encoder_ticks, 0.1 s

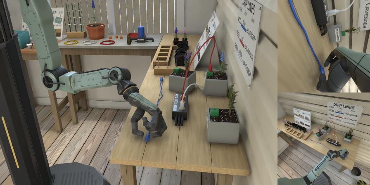R joints 32 -2 107 -25 -57 -25, 470 -363 821, -18 -65 -74, 96 -29 2, 15, tips 22 32 129, 23 81 130, 8 52 89, -14 48 79. Torso joints 640. Base. Camera 384 -1158 1385, 7 90 -43, 99 -10 -5
2411,2029,3268,1759,1404,1765,15,22,32,129,23,81,130,8,52,89,-14,48,79,640,0,0,2048

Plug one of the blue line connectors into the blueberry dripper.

2412,2030,3255,1758,1410,1768,15,22,32,129,23,80,130,8,52,89,-14,48,79,640,0,0,2048
